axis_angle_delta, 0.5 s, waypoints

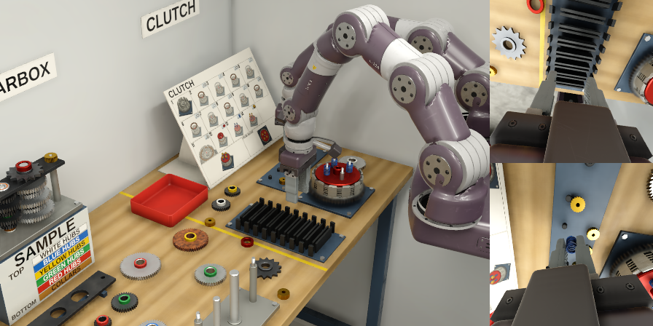R 564 -308 76, 1 -1 -100, -98 -21 -1, 17. L 427 13 135, -1 0 -100, -14 -99 0, 45. Base. Camera -35 1343 1019, 36 -79 -50, -91 -41 0

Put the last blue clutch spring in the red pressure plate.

right position: -13.1 8.1 7.2; rotation: 0.06 0.17 0.98 3.9; gripper: 1.1
left position: 0.0 0.0 0.0; rotation: -0.30 -0.95 0.09 0.1
base: 0.0 0.0 0.0
